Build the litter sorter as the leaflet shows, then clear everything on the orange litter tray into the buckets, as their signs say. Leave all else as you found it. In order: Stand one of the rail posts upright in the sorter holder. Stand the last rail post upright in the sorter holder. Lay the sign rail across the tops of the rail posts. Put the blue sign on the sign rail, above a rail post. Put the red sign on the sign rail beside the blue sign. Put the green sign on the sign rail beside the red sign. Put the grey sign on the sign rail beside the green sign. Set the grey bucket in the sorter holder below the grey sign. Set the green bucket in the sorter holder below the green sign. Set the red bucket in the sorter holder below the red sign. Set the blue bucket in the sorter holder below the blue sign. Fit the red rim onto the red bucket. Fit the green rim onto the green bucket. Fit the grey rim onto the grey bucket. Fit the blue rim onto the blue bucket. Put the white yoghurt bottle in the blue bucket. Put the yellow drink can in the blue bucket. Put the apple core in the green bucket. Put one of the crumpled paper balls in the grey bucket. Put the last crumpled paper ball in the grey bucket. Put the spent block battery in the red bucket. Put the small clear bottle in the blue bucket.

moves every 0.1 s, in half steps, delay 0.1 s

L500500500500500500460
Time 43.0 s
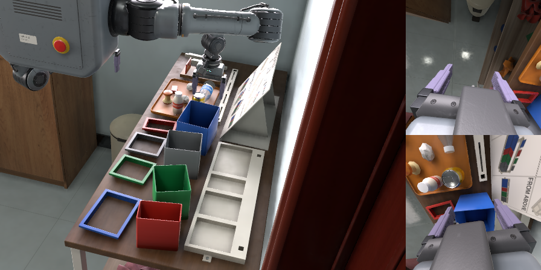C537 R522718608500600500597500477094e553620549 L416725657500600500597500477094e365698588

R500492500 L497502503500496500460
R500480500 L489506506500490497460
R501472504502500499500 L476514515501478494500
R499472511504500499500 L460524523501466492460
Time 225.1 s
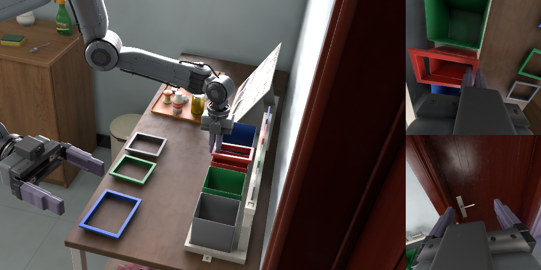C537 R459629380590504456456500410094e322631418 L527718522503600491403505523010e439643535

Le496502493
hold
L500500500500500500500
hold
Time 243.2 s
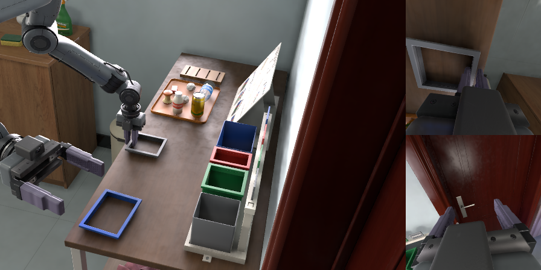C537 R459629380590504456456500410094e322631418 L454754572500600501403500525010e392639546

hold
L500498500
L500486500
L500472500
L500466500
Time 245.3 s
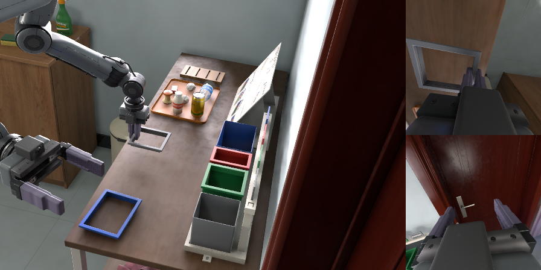C537 R459629380590504456456500410094e322631418 L459744567500600500403500525010e389638543

L586466416497498500500e536514483
L581458409e534512485
L570448406497500497500
L552436400497500497500
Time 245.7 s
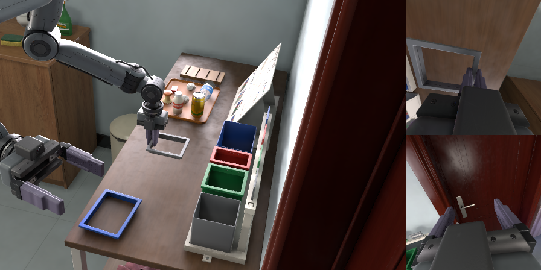C537 R459629380590504456456500410094e322631418 L477736549501600499403501524010e396641539

L533428399497500500500
L521426400497500500500
L518428397496498498500
L526444390
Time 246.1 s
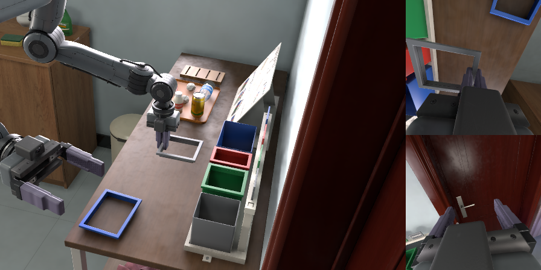C537 R459629380590504456456500410094e322631418 L485721526502600497403503524010e397641538

L539464384497500500500
L552482384497500500500
L559494383
L562502384496500498500
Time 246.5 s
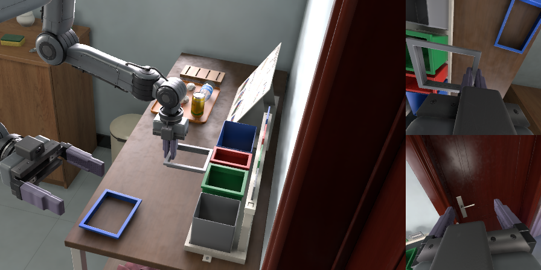C537 R459629380590504456456500410094e322631418 L493712501503600496403504523010e409644538

L564508389
L559514396
L554516406
L541516430
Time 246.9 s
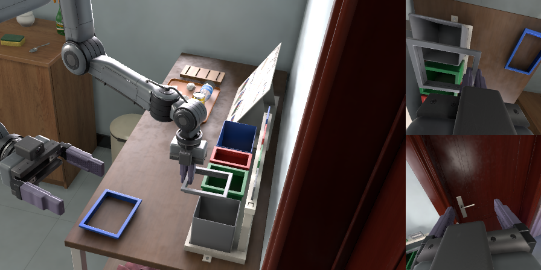C537 R459629380590504456456500410094e322631418 L507714477503600494403504523010e429644527

L525518458497500497500
L510518481
L502514493
L502508499500500500500
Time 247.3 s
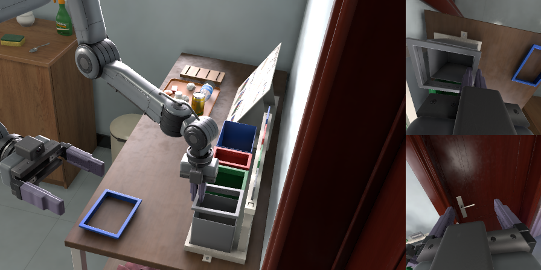C537 R459629380590504456456500410094e322631418 L513718466504600493403506523010e438642520

L498504501
hold
hold
L501500502
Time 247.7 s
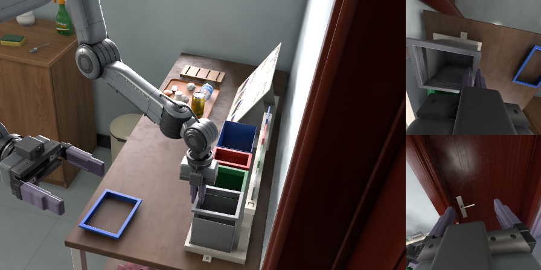C537 R459629380590504456456500410094e322631418 L513719466504600493403506523010e439642520

hold
hold
hold
L503504497
L503510497
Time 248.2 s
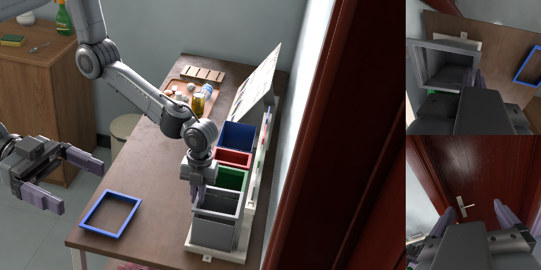C537 R459629380590504456456500410094e322631418 L513719466504600493403506523010e439642520

L503512497
L501510502e498498491
L497506505
L492504509
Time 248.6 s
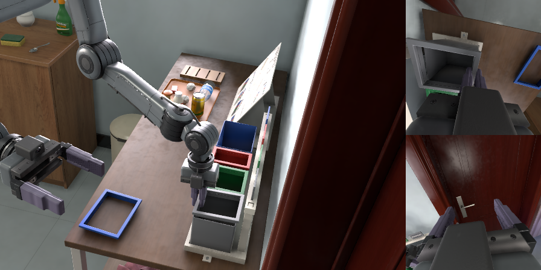C537 R459629380590504456456500410094e322631418 L514722466504600493403506523010e439641518

L496504508504498502500
L500506503508498504500
L502506499509500505500
L500506500508500504500
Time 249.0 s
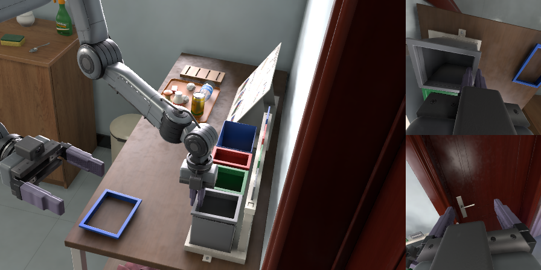C537 R459629380590504456456500410094e322631418 L513723467502600497403503523010e440641518

L502510499504500502500
L503512497
L502506496
L500504497500500500500
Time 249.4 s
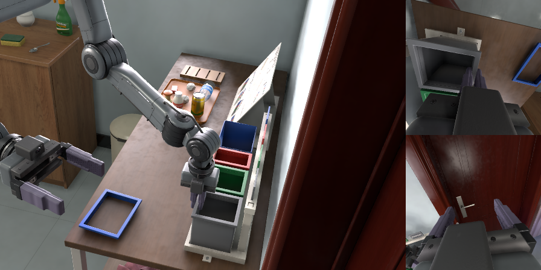C537 R459629380590504456456500410094e322631418 L513724467501600500403501523010e443640517

hold
hold
L499504498500500500520
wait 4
L502502499
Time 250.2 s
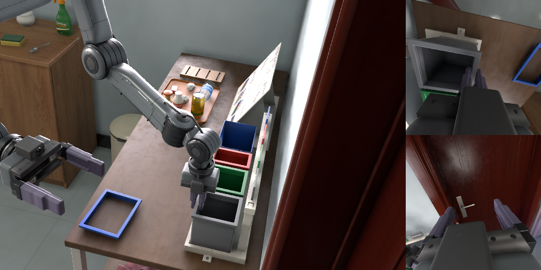C537 R459629380590504456456500410094e322631418 L513725466501600500403501523019e443640516

hold
hold
L500492500
L500480500
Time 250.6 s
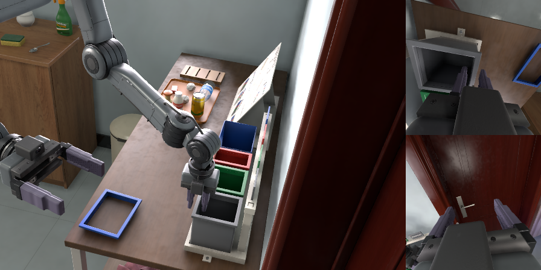C537 R459629380590504456456500410094e322631418 L513725466501600500403501523030e444640516

L500470500
L498462501
L488468502
L473484505
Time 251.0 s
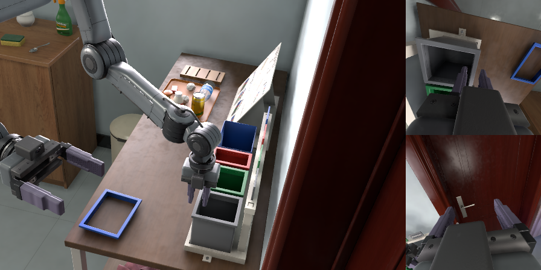C537 R459629380590504456456500410094e322631418 L513719466501600500403501523030e442641518

L447500508
L419510512501502502500
L396514516
L385518518500502500500
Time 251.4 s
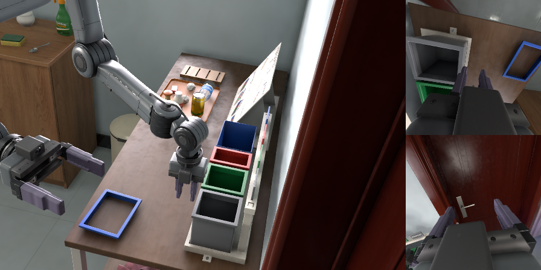C537 R459629380590504456456500410094e322631418 L502717468500600500403500523030e433643524

L379520517500504500503
L385522518500504500500
L392526520500504500500
L400532523498506501500
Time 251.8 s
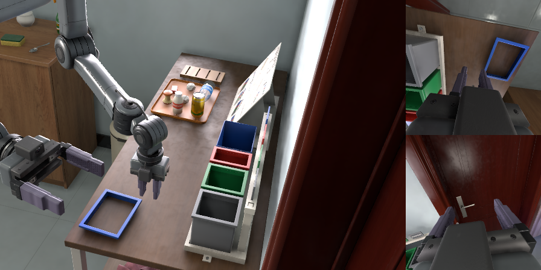C537 R459629380590504456456500410094e322631418 L476721472501600501403501525032e418645537

L401538531500506503500e446490542
L397544536501504502500e448488543
L399546538500502500500
L407544535500502500500
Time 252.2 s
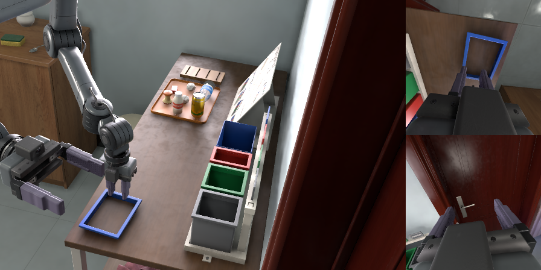C537 R459629380590504456456500410094e322631418 L453730478500600500404500529033e407643548

L428540529500502500500
L452532517
L474522509
L490516503
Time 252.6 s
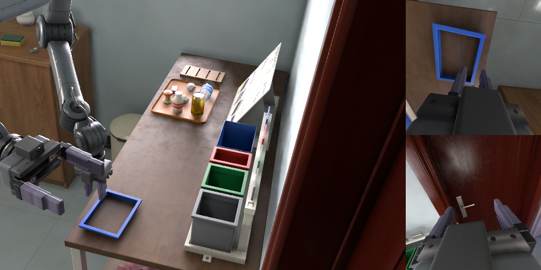C537 R459629380590504456456500410094e322632418 L437738485500600500405500530033e400640554

L498510501
L502506499
hold
hold
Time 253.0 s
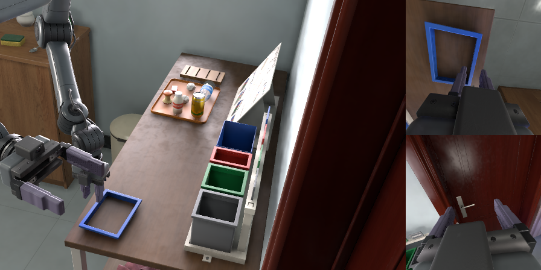C537 R459629380590504456456500410094e322632418 L436741485500600500405500530033e400640553

hold
L500512500
L500528500500502500500
L500546500
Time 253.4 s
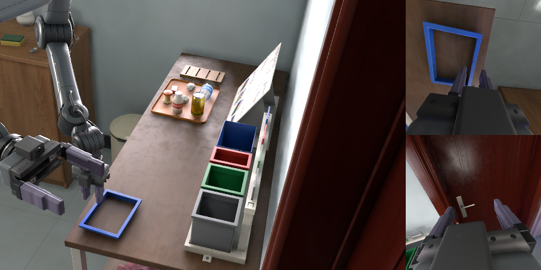C537 R459629380590504456456500410094e322632418 L436743485500600500405500531033e400641553

L500556500
L500548500
L498532501
L500516503
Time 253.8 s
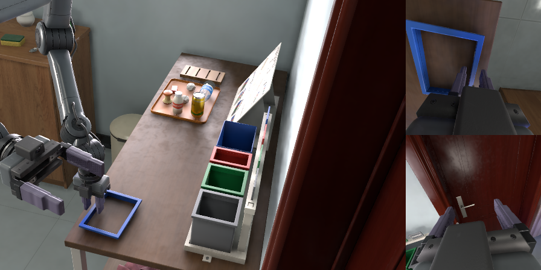C537 R459629380590504456456500410094e322632418 L436754485500600500405500531033e402642547

L500504500
hold
L500500500501500502467
hold
hold
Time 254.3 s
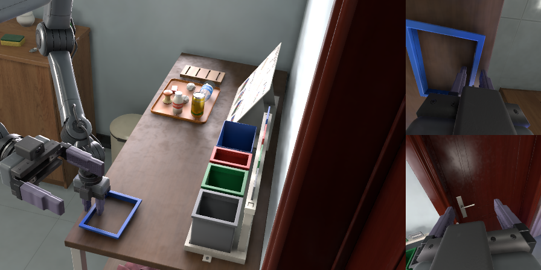C537 R459629380590504456456500410094e322632418 L436755485500600500405500531033e403642546

hold
hold
hold
hold
